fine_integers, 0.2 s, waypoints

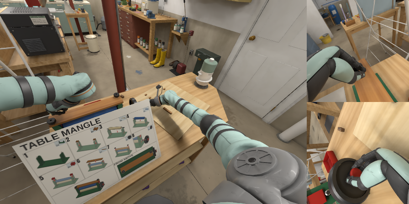R 610 -257 76, 17 98 10, 50 0 -86, 20, tips 16 23 104, 20 54 105, 2 58 105. L 602 77 206, 46 0 -89, 1 -100 0, 0, tips 11 -35 103, 18 -42 105, 3 -41 105. Base. Head -31 37. Camera 142 -47 599, 59 -41 -70, -52 -85 7
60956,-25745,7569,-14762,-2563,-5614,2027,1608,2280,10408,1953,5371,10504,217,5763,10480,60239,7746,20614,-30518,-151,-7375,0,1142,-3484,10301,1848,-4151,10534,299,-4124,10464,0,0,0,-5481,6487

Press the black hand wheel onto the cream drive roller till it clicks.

61066,-25335,6752,-14740,-2527,-5643,563,2027,5876,8613,1660,2929,9304,411,4123,9735,60208,7721,20637,-30516,-149,-7380,0,1221,-3631,10244,1874,-3983,10467,305,-4081,10427,-3,-8,-1,-5466,6490
